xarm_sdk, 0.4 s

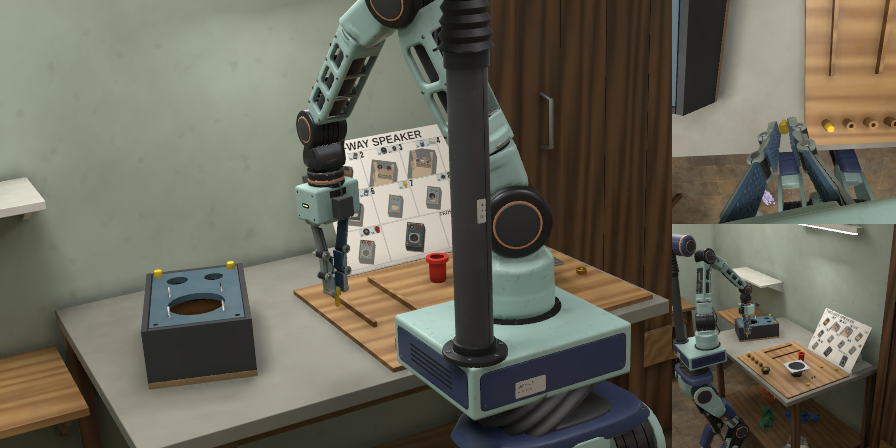R 362 142 149, 0 -1 -100, 23 -97 1, 14. Base. Camera -1165 812 796, 87 -39 -31, -43 -90 -7
arm.set_servo_cartesian([362.0, 142.4, 148.8, 179.4, 0.4, 13.1])
arm.set_gripper_position(88)
base.move(0.0, 0.0, 0.0)

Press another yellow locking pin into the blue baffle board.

arm.set_servo_cartesian([394.1, 254.6, 168.5, 179.4, -0.2, 25.6])
arm.set_gripper_position(0)
base.move(0.0, -0.1, 0.0)
